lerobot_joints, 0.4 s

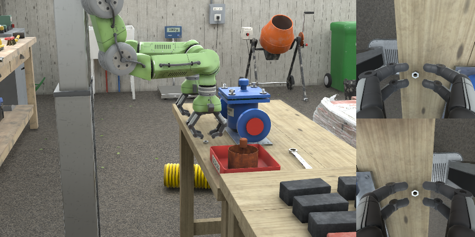R joints -18 -35 36 88 145 109 -17, 314 -123 828, 0 0 -100, -100 1 0, 26, tips 18 -21 131, 18 21 131, -18 21 130, -18 -21 130. L joints -7 -36 36 90 145 108 -28, 319 168 827, 0 0 -100, 100 -1 0, 26, tips 18 21 130, 18 -20 130, -18 -21 130, -18 21 131. Torso joints 837. Base. Camera 0 -1634 1315, 14 95 -26, 99 -14 -1
{"right_j1.pos": -17.5, "right_j2.pos": -35.5, "right_j3.pos": 36.5, "right_j4.pos": 88.4, "right_j5.pos": 145.1, "right_j6.pos": 108.9, "right_j7.pos": -16.8, "right_grip.pos": 21, "right_thumb_x.pos": 18.4, "right_thumb_y.pos": -21.1, "right_thumb_z.pos": 130.7, "right_index_x.pos": 18.4, "right_index_y.pos": 20.7, "right_index_z.pos": 130.6, "right_middle_x.pos": -18.4, "right_middle_y.pos": 21.4, "right_middle_z.pos": 130.5, "right_ring_x.pos": -18.4, "right_ring_y.pos": -21.4, "right_ring_z.pos": 130.5, "left_j1.pos": -7.1, "left_j2.pos": -36.1, "left_j3.pos": 35.6, "left_j4.pos": 89.8, "left_j5.pos": 145.3, "left_j6.pos": 108.1, "left_j7.pos": -27.8, "left_grip.pos": 20, "left_thumb_x.pos": 18.2, "left_thumb_y.pos": 21.2, "left_thumb_z.pos": 130.3, "left_index_x.pos": 18.4, "left_index_y.pos": -20.4, "left_index_z.pos": 130.2, "left_middle_x.pos": -18.4, "left_middle_y.pos": -20.6, "left_middle_z.pos": 130.3, "left_ring_x.pos": -18.4, "left_ring_y.pos": 21.4, "left_ring_z.pos": 130.9, "t1.pos": 836.8, "forward.pos": 0.0, "left.pos": 0.0, "turn_left.pos": 0.0}

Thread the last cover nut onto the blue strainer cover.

{"right_j1.pos": -17.6, "right_j2.pos": -33.0, "right_j3.pos": 33.2, "right_j4.pos": 85.5, "right_j5.pos": 147.6, "right_j6.pos": 103.7, "right_j7.pos": -14.3, "right_grip.pos": 20, "right_thumb_x.pos": 18.4, "right_thumb_y.pos": -21.1, "right_thumb_z.pos": 130.7, "right_index_x.pos": 18.4, "right_index_y.pos": 20.3, "right_index_z.pos": 130.6, "right_middle_x.pos": -18.4, "right_middle_y.pos": 21.2, "right_middle_z.pos": 130.4, "right_ring_x.pos": -18.4, "right_ring_y.pos": -21.7, "right_ring_z.pos": 130.6, "left_j1.pos": -7.1, "left_j2.pos": -33.8, "left_j3.pos": 32.4, "left_j4.pos": 87.0, "left_j5.pos": 147.7, "left_j6.pos": 103.0, "left_j7.pos": -25.4, "left_grip.pos": 20, "left_thumb_x.pos": 18.2, "left_thumb_y.pos": 20.5, "left_thumb_z.pos": 130.9, "left_index_x.pos": 18.4, "left_index_y.pos": -20.5, "left_index_z.pos": 130.2, "left_middle_x.pos": -18.4, "left_middle_y.pos": -20.6, "left_middle_z.pos": 130.4, "left_ring_x.pos": -18.4, "left_ring_y.pos": 20.9, "left_ring_z.pos": 130.3, "t1.pos": 836.8, "forward.pos": -0.2, "left.pos": 0.1, "turn_left.pos": 0.0}
